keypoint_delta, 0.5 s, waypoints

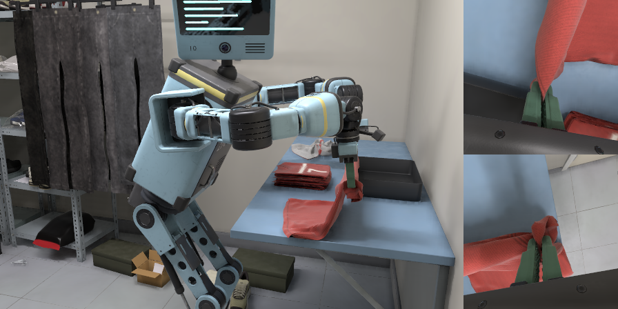R 335 373 1144, 13 99 -5, -28 -1 -96, 6. L 421 369 1442, 7 98 -21, -96 12 26, 3. Base. Camera 1361, 0 25 97, 100 0 0

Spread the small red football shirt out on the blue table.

R529534496505499492507499501 L546533498470496495479500491 B500500500
